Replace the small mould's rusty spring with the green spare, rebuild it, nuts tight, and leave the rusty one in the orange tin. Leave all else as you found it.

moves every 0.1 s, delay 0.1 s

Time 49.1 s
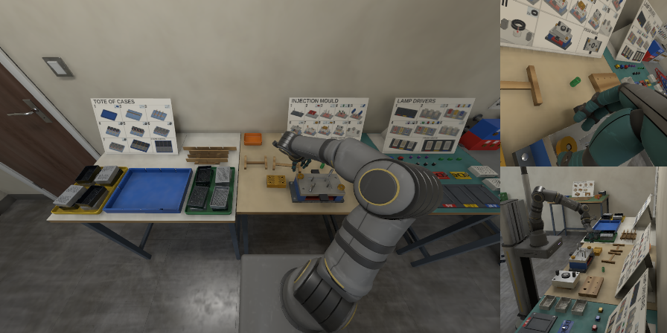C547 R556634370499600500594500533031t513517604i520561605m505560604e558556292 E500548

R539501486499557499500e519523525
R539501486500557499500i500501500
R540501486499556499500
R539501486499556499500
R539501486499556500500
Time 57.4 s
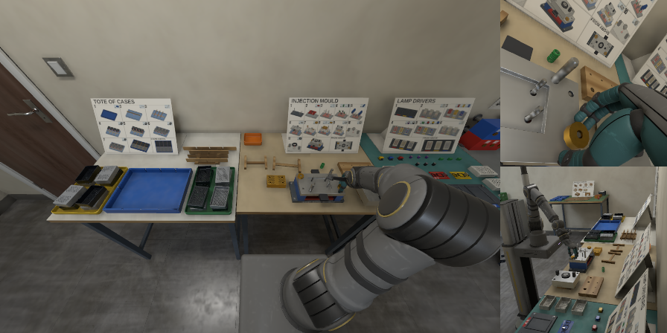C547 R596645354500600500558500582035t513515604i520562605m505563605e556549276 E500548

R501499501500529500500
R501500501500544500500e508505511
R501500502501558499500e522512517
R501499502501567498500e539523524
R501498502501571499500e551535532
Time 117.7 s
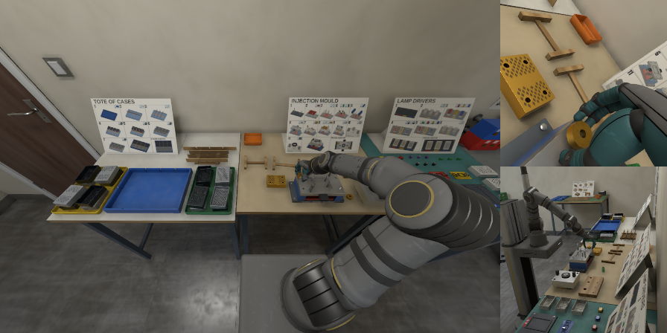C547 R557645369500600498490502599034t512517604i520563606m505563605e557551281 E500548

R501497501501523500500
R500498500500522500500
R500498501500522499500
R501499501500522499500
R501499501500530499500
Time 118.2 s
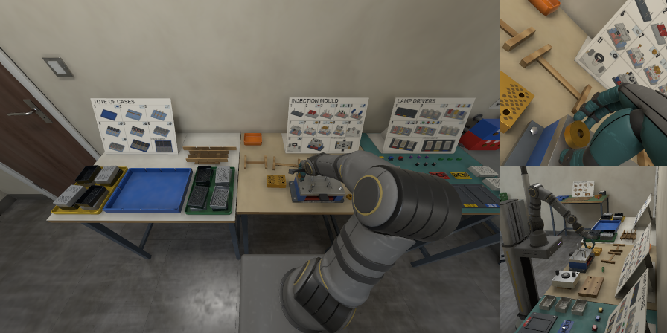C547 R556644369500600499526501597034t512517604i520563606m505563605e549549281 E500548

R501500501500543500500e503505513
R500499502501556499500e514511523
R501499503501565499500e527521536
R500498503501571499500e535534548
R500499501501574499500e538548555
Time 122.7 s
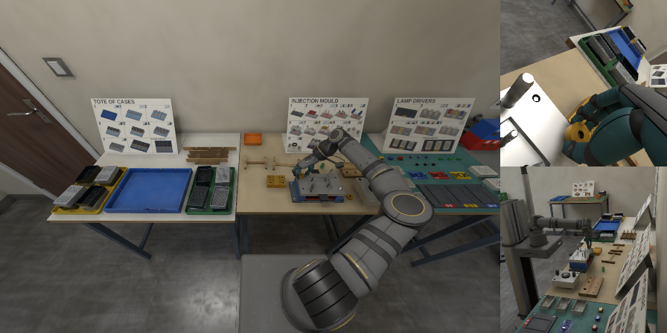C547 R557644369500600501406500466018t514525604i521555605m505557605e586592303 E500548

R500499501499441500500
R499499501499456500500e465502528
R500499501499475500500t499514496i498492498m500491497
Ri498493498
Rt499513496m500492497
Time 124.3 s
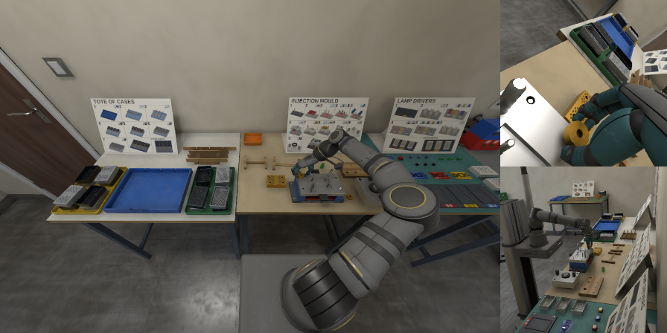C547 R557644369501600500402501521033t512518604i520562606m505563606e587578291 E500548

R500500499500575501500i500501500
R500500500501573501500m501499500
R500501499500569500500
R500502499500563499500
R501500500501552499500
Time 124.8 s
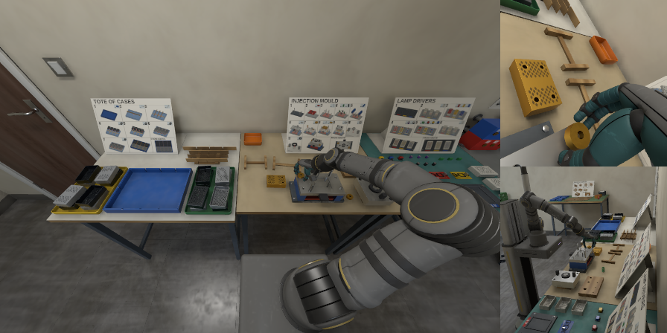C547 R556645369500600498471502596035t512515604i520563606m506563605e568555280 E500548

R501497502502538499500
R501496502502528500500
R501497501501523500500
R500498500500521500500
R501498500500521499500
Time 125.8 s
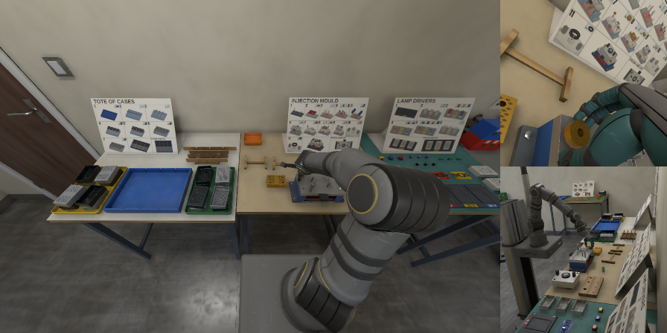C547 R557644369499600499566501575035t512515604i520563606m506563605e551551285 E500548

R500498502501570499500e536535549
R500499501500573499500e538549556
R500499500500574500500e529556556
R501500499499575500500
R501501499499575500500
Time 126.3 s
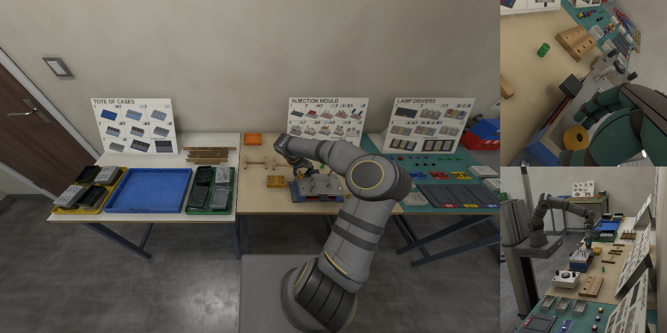C547 R557643370500600501597501477035t512515604i520563606m506563605e563569306 E500548

R500502499498574500500
R500501499499569500500
R500501498498556500500e487521518
R500500499499541500500t500504500i500495500m500496500e478505510
R500499500500523500500t500505500i500494500m500494500
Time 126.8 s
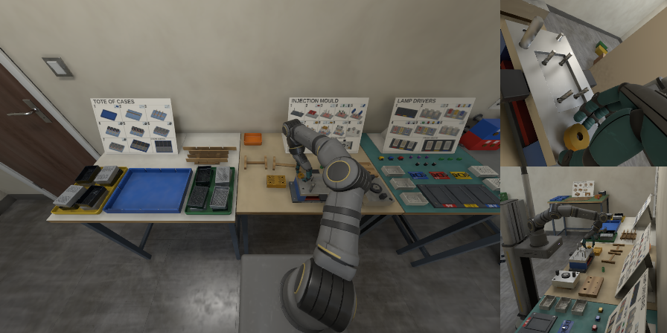C547 R557644369500600499537499407034t512516604i520562606m506562606e558582317 E500548

Ri500494500
Rt500504500i500495500m500494500
Rt500504500
Rt500504500m500499500
Rt501505499i499496499m499497498
Rt501512497i499493498m499493497
Rt502519494i498489497m499489496
Rm500490496
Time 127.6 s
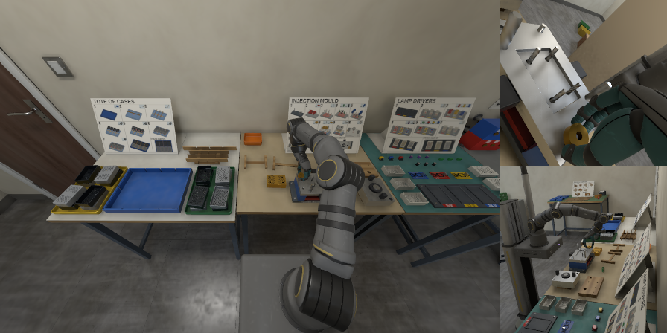C547 R557644369500600500529500404020t512523604i520555605m505555605e556581318 E500548

R500500500500497500500t502519494i498488497m500489496
R500500500500485500500e502495497
R501500500500470500500t502517495i499489497m500490497e509492493
R500500501500451500500t502515495i499491497m500492497e514486487
R501500501500438501500t501513497i499492498m500494498e519480480
R500499501500429501500t501510497i499494498m500495498
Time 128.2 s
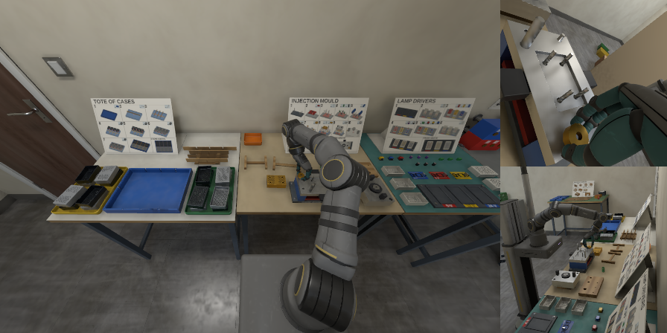C547 R557644369500600500564500424020t512522604i521554606m505555605e560577314 E500548

R500499501501427500500t501508498i499495498m500496498
R500499500501426500500t502507499i499496499m500496499
R500499500500427500500t502509498
R500499500500427500500t502513496i499494498m500494498
R500500499500427500500t502516496i499493498m500494498
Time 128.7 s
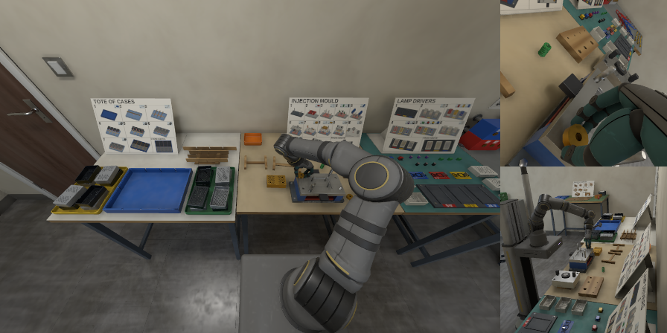C547 R557644369500600500597500524021t513521605i520554606m505555605e567562296 E500548

R500500499500426501500t501515496
R500500499499428501500t501516496i499493498
R500500499500432501500t500515496i499492498
R501500499500437501500t500514497
R501500500501441501500t500512497
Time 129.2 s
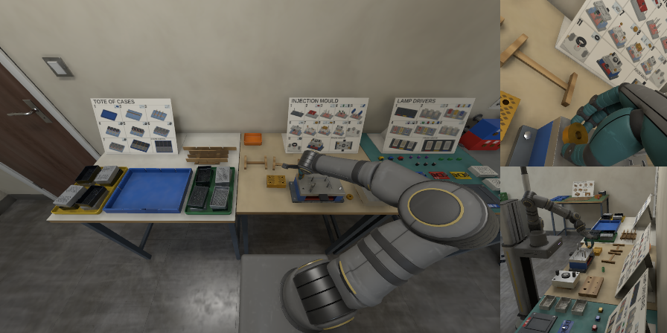C547 R556644369501600499524501597020t513523604i521555606m506555606e580562277 E500548

R502500500500442502500t500510498i498492498
R502500500500440502500t500508498m500494498
R502501500499435502500t500507498i498493498m500495498e538581514
R502501500499430502500t499506498i499494498e515555530
R501501499498427502500t499505499m500496499e495525544
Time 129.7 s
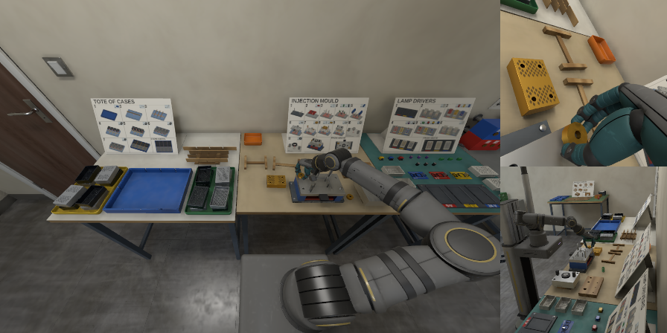C547 R557643369502600500437501578021t514523604i520556606m506556606e599591278 E500548

R501501499498426502500t499505499i499492498m499495499e479501555
R500501500499426502500t499509497i498489497m499492497e467493562
R501500500499425502500t501514496i498487496m499490496e459497564
R501500500499426501500t501513496e452501563
R501500500498429501500t502515495i498487496m500490496e446501557
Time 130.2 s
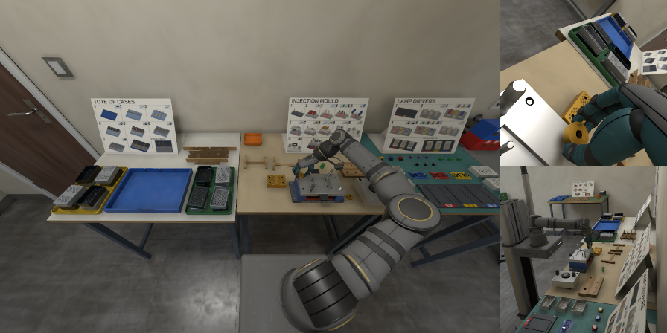C547 R557644369500600501403501477020t512524604i520556606m505556605e587592303 E500548

R501499500498441500500t502517495i498486496m500489496
R500499500498456500500
R501499500499475500500
Rt503516495i498488496m500490496
R501500500t503514496i498490497m500492497
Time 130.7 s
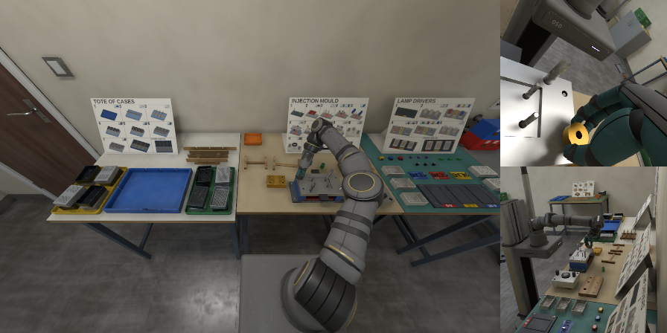C547 R557643369499600500442500418019t511524604i521555606m505555605e574593315 E500548

Rt503511497
Ri498491498m500493498
R501498500t504514496i498489497m500491497
R501493500t504518495i498487496m500489496
R502488502500503500500t504518494i498486495
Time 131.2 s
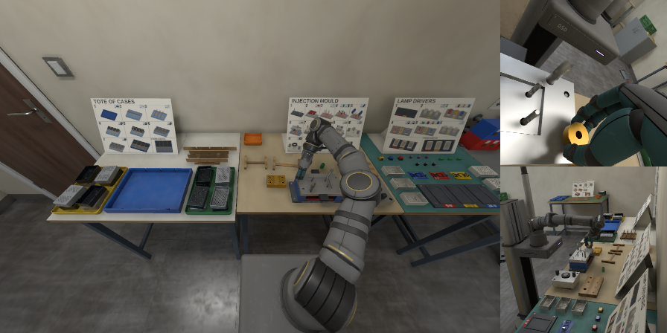C547 R557643369500600500443500418020t511524604i520556606m505556606e573593315 E500548

R505486507500513500500
R508488513500527500500
R511497519499542501500t502515496i498489497m500492497e507502496
R513506524499552501500t502513497i499491498m500494498e514503491
R516511527499558500500t502515495i498490497m500494497e519500485
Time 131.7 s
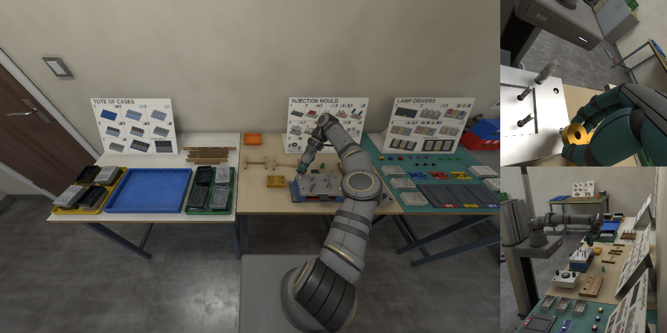C547 R560639374500600501419500442019t512522604i520555605m506554605e575592313 E500548

R516513528499560500500t502518495i498489497m499493497e523496480
R516513528500561500500t502520493i498488496m499492496e524491476
R516513528500561501500e521487474
R516513528500561501500m500492497
R516513528500561501500
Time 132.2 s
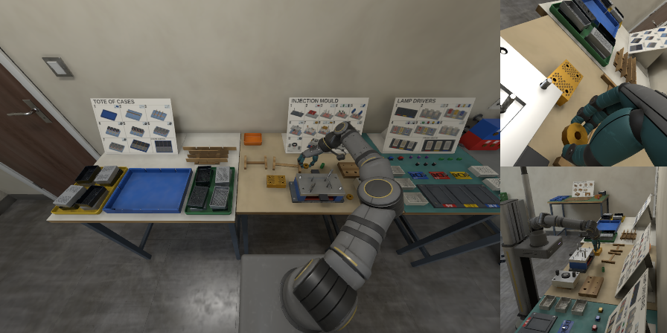C547 R567645386501600500404501528019t512523604i520555606m505554605e584589304 E500548

R516514528500561500500
R516515528501561500500
R516517528501561500500e481475503
R515522527501557500500e476483512
R512529522501546500500e478494517
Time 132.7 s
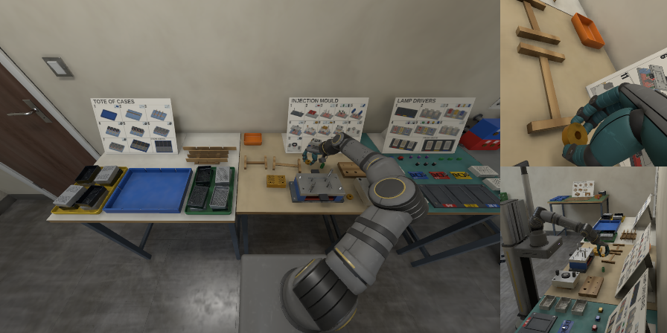C547 R574652399500600499464501593019t512523604i520555606m505554605e579580303 E500548

R508534515501532500500e484504518
R503530508501517500500e491508513
R501522503t502513497i499492498m500494498e497508508
R500512500t500503500i500498500m500499500e500505503
Rt500499500i500501500m500501500
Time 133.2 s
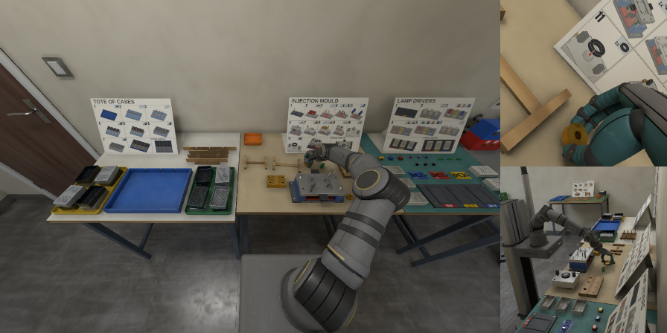C547 R577664404499600500500500600020t512522604i521555606m505554605e576582308 E500548

Rt500499500i500502500m500502500
Rt500498500i500502500m500502500
Rt500498500i500502500m500502500
Rt501493500i499507500m500508500
Rt501494500i499508499m500508499
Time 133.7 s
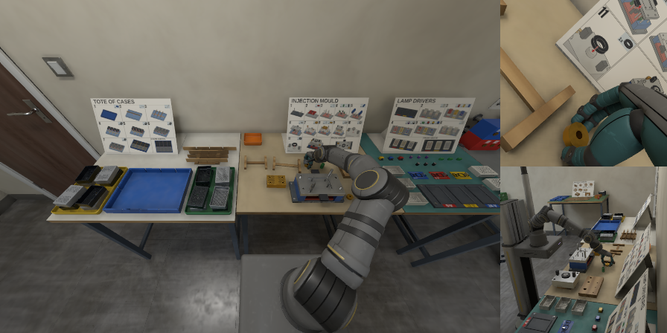C547 R577665404500600500500500600025t511520604i521557606m505557606e576582308 E500548

Rt501496500i499508499
Ri500504499m500502500
Ri500501500
Ri500499500
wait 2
R500494500
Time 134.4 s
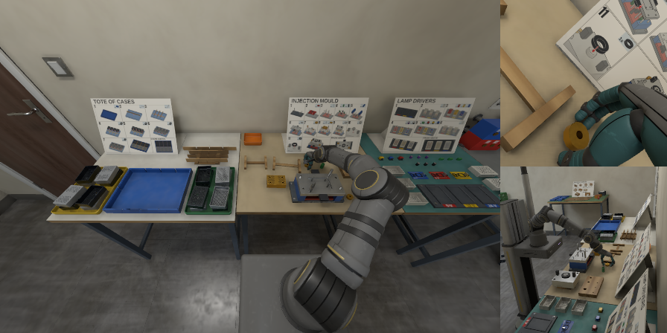C547 R577665404500600500500500600037t512515604i520565605m505564605e576582308 E500548

R499486500500501500500
R497475498500507500500e495484493
R493466494500515500500e486473491
R485463488499528500500e470461490
R479462483499540500500e459458490
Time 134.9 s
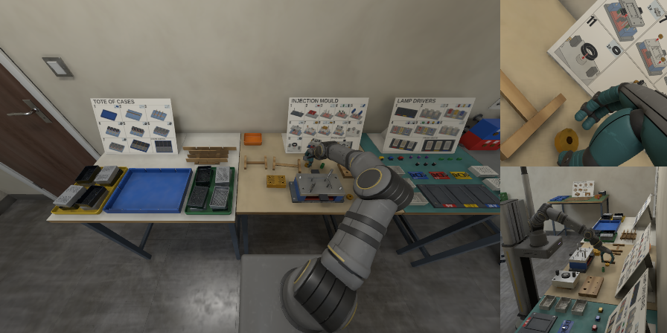C547 R575656402499600500511500599037t512515604i520565605m505564605e571574305 E500548

R475462480500549499500e459464491
R475462479501553499500e469476493
R475461479501554498500e481489498
R474462479500554499500e489500505
R474462478499554499500e494509513
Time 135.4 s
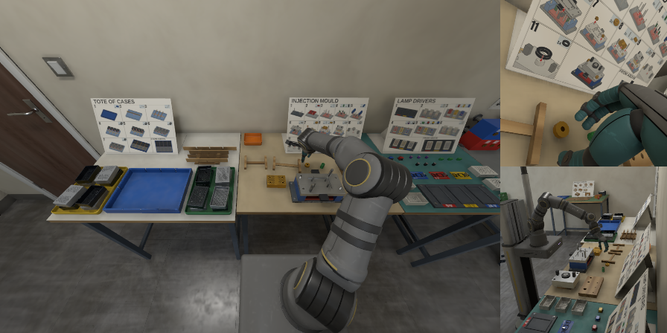C547 R565640394500600501575500566037t512515604i520565605m505564605e559564302 E500548

R474463478499553500500e495516519
R476466480499548500500e496521522
R479472482499542500500e495522523
R485480486498531500500e494518518
R491487491498521500500
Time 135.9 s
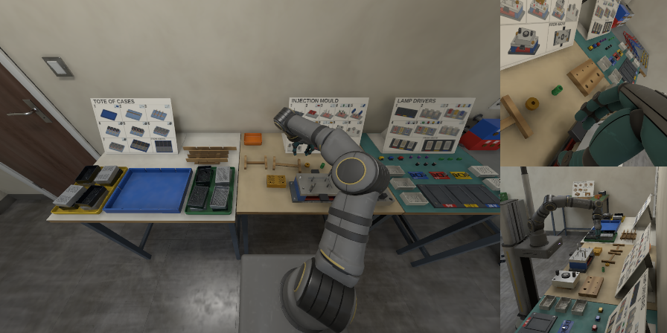C547 R555625385500600501600500500037t512515604i520565605m505564605e557571310 E500548

R495494495
R498497498499504500500
hold
hold
hold
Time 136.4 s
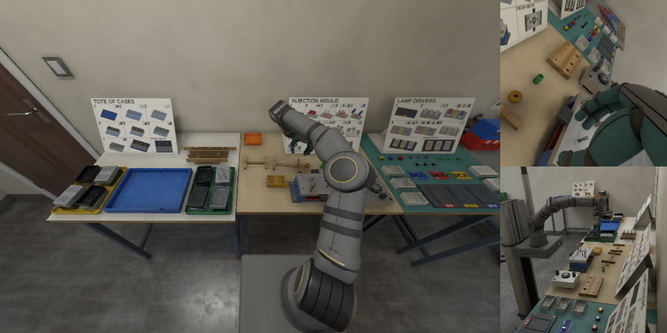C547 R553622384500600500599500487037t512515604i520565605m505564605e556572312 E500548

hold
hold
R501500500
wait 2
B502496500
B509486500
B516474500
B520469500
B517473500
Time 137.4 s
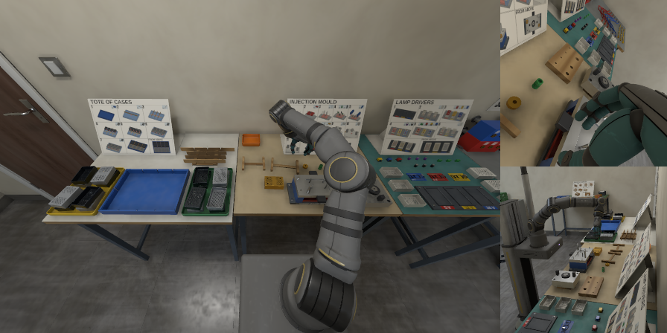C547 R553622384500600500599500487037t512515604i520565605m505564605e558572313 E500548

B510485500
hold
hold
hold
hold
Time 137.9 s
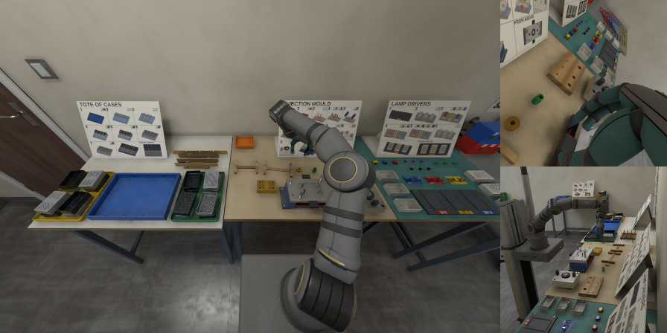C547 R553622384500600500599500487037t512515604i520565605m505564605e556572312 E500548

R501505501t500502500i500499500m500498500
R500512501t500505500i500496500m500495500
R499525502
R499537503i500496500
R498550504i500499500m500498499
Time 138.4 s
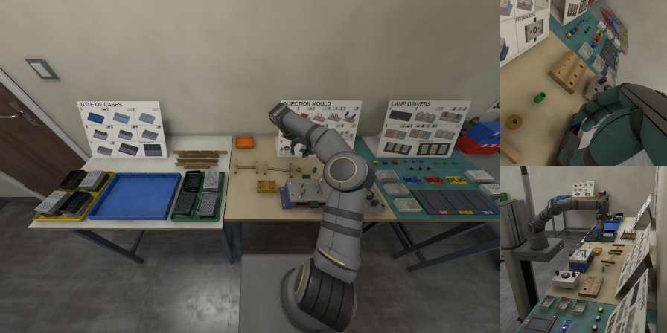C547 R553628384500600500599500487029t513519604i520561605m505560605e556575313 E500548

R498558505t501509498i500496499m500495498
R498557505t500501500i500500501m500499500e506529515
R498550505t501508498i500497499m500496499e505528513
R499537503t500496501i500500501m500503501
R499524502
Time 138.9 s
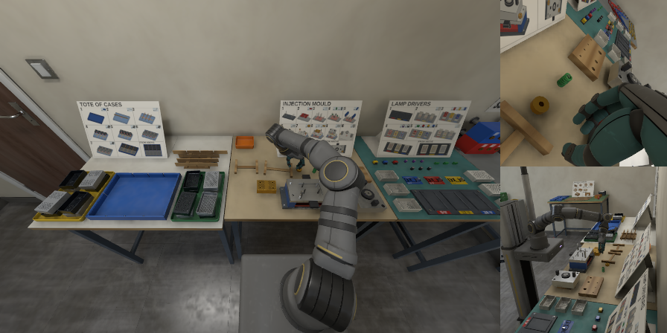C547 R552652386500600499599500487020t513525603i520558605m505556604e558586319 E500548

R500512501m500503501
hold
hold
hold
hold
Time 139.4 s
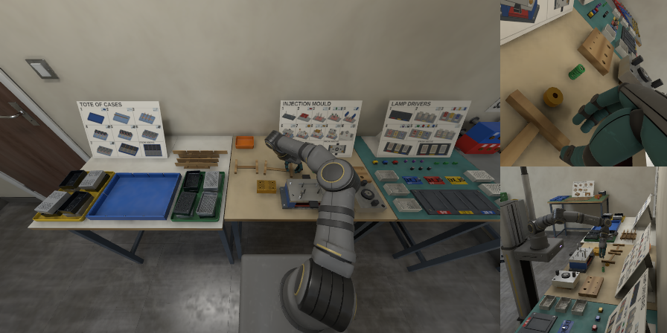C547 R551656387500600500599500487026t513520604i520559606m505559605e558587320 E500548

R502504503
R503509506
R503515508
R502518506
R501518504
R501516502
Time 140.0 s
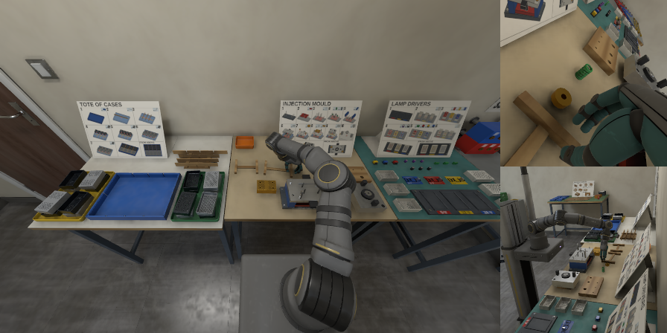C547 R552661389500600500599500487026t513520604i520559606m505559605e557592322 E500548

R501510501501501500500
hold
hold
Rt500503500i500496500m500497500
Rt500506500i500494500m500495500
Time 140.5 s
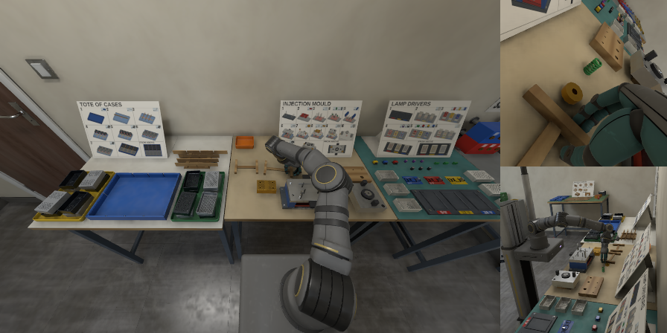C547 R552664389500600500599500486026t513520604i520559606m505559605e557593322 E500548

Ri500494500m500495500
Rt500505500i500494500m500495500
Rt500504500i500494500m500495500
Rt500504500i500493500m500495500
Rt500504500i500493500m500495500
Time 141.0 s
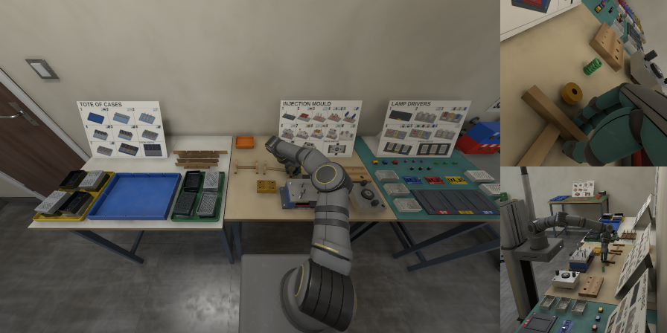C547 R552664389500600500599500486012t513527605i520550606m505552605e557593322 E500548

Rt499500500i500498499m500495500
Rm500494500
Rt500507498i499494498m500498499
Rt501514496i499492498m500497498
Rt502518494i498491497m500496496
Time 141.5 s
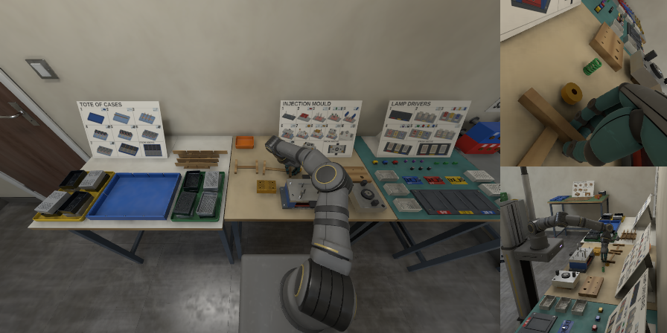C547 R552664389500600500599500486009t513526605i520547606m505547606e557593322 E500548

Ri498492497
Rm499494497
Rt502515495
hold
hold
R501493500
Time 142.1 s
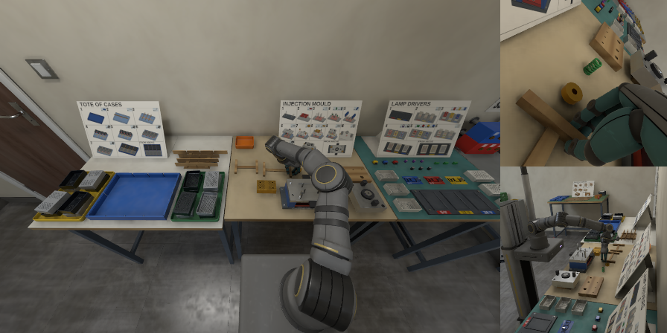C547 R552664389500600500599500486007t512528605i521547606m505548605e557593322 E500548

R501485500
R501470500
R500458499
R498447497
R495443492499499500500
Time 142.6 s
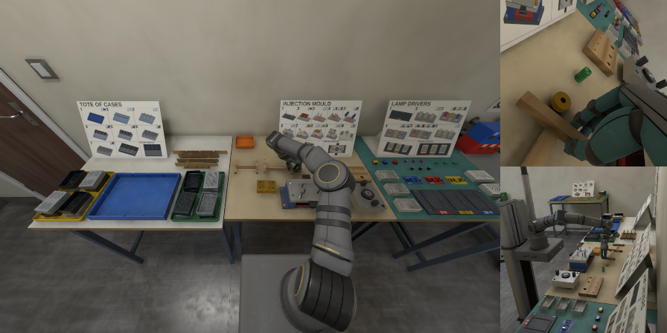C547 R553653389500600501599500486007t512528605i521547606m505548605e557587320 E500548

R486449478499498500500
R475461463500497500500
R465477449500496500500t504515495
R460489442499496500500
R458497438499496500500
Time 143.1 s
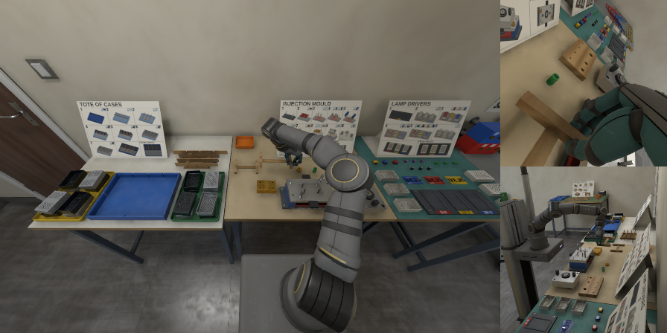C547 R543636376500600501600500490007t513528605i521547606m505548605e559572310 E500548

R457500437499495501500
R457501436499495501500
R458503438499496501500
R462514444499496500500
R469527454
